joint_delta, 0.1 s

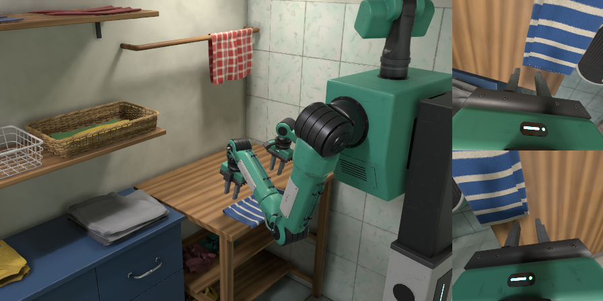R joints 26 7 -20 90 13 -100 -77, 639 -161 97, 22 4 -98, 97 13 22, 33. L joints 18 -7 -13 96 -7 -104 -70, 594 123 95, 21 2 -98, -97 -14 -21, 33. Torso joints 750. Base. Camera -576 1069 894, 73 -57 -38, -62 -78 0

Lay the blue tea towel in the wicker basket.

R436520500583480563509503 L438510472568466565513503
